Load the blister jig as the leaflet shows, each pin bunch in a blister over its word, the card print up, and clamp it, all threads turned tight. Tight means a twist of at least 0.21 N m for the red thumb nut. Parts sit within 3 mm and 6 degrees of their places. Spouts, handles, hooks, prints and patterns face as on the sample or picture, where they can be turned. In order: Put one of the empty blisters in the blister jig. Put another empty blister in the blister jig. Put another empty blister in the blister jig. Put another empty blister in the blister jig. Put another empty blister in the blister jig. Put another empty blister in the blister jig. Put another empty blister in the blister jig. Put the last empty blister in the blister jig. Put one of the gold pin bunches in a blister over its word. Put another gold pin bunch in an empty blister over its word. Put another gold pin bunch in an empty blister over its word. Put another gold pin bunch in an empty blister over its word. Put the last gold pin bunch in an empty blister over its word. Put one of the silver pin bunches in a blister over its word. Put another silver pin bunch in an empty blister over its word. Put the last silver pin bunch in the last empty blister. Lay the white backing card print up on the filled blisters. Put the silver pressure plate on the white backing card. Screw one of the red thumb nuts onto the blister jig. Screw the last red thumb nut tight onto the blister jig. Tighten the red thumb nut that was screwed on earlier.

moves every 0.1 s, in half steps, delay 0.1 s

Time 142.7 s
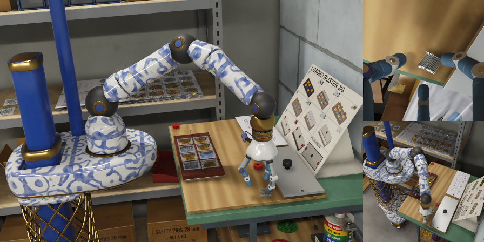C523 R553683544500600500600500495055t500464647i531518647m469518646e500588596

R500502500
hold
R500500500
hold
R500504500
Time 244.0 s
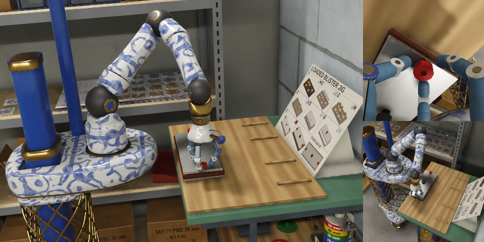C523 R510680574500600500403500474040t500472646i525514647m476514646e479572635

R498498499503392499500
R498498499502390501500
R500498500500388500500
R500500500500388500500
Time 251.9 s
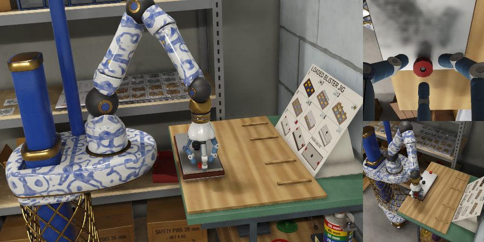C523 R510676574500600500591500458048t500468647i528516647m473516647e465555611

R498468525502468501500
R495480535502452501500
R494492544500442500500
R495498547500438500500
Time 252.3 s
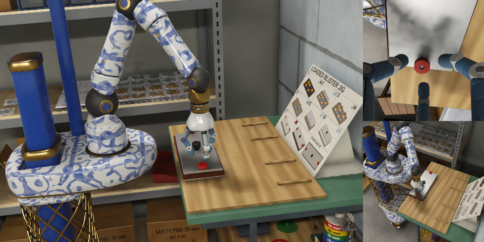C523 R509670580500600500599500484048t500468647i528516647m473516647e457552610

R496500548500436500500
R495500550502436501500
R494500549502436501500
R494500549502436501500
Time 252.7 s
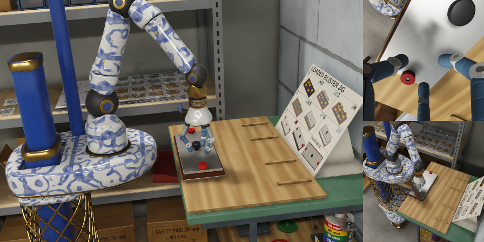C523 R508670591500600500595500531048t500468647i528516647m473516647e453550609

R495500547500436500500
R494498549500434500500
R494498549502436501500
R496500548502438501500
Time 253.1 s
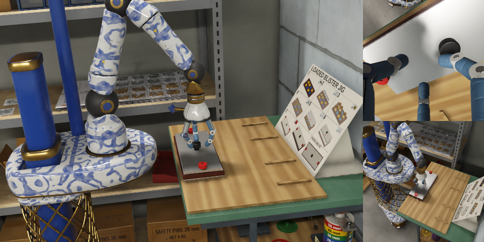C523 R507670601500600499570501572048t500468647i528516647m473516647e450550610

R496500548503436499500
R494500549503436499500
R494500549500436500500e494500513
R495500547500436500500
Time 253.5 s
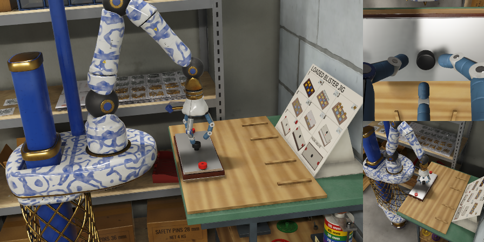C523 R506670612500600500529500596048t500468647i528516647m473516647e449549611

R495500547502436501500
R495498547502436501500
R494500549500436500500
R495500550500436500500
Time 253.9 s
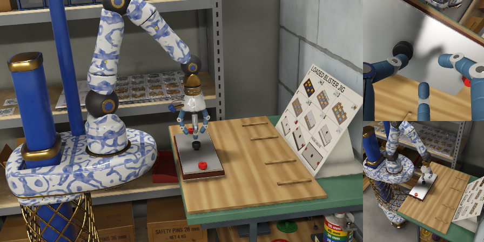C523 R504670622500600500481500598048t500468647i528516647m473516647e448550613

R495500547502438501500
R495498547502436501500
R495498547503436499500
R494500549503436499500
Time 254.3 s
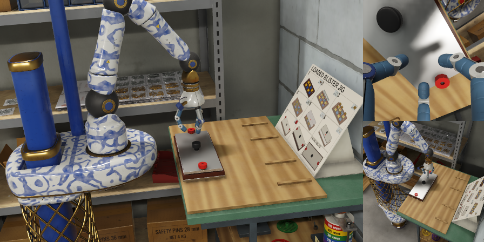C523 R503670632500600499438500579048t500468647i528516647m473516647e449550615

R495502547500438500500
R495502547500440500500
R495508540502448501500
R497512529502460501500
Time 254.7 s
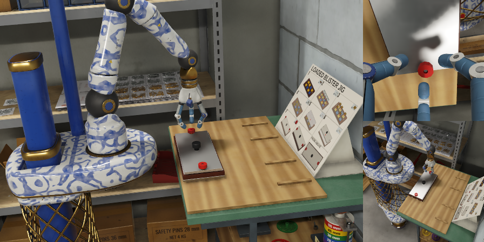C523 R502671643500600499410500544048t500468647i528516647m473516647e451551617

R499516516500478500500
R500514507501492498500
R499508502
hold
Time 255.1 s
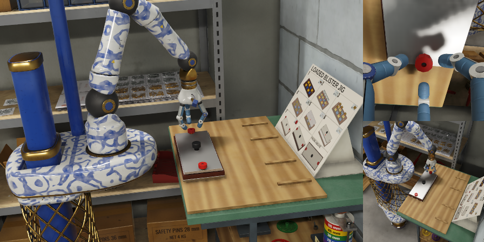C523 R502674646500600500405501530048t500468647i528516647m473516647e453552619

hold
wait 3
R500502500
hold
hold
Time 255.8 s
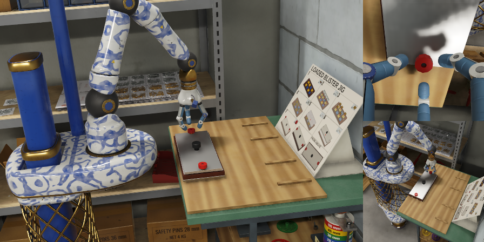C523 R501674646501600500405501530048t500468647i528516647m473516647e453552619

hold
R500502500
R500508500
R500514500
R498516499e508506513
